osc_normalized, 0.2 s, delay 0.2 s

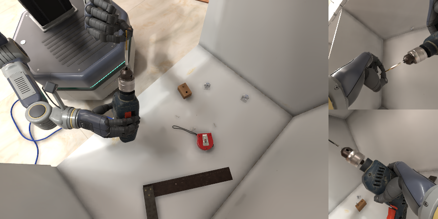R 510 -70 333, 20 88 -42, 93 -5 35, 80, tips 14 -1 124, 19 94 125, 4 94 125, -13 94 122, -29 95 107. L 465 27 530, 97 23 -3, -21 83 -52, 0, tips 18 -38 106, 19 -51 108, 7 -45 65, -10 -42 57, -21 -41 52. Camera 718 -102 828, -25 22 -94, 70 72 -2

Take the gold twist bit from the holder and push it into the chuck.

[0.000, 0.000, 0.000, 0.000, 0.000, 0.000, -0.35, 0.000, 0.000, 0.000, 0.006, 0.000, 0.000, 0.000, 0.000, 0.000, 0.003, -0.006, -0.005, 0.007, 0.000, -0.003, 0.003, -0.003, -0.008, 0.012, 0.006, 0.005, 1.00, 0.000, 0.000, 0.000, 0.000, 0.000, 0.000, 0.000, 0.000, 0.000, 0.000, 0.000, 0.000, 0.000, 0.000, 0.000]
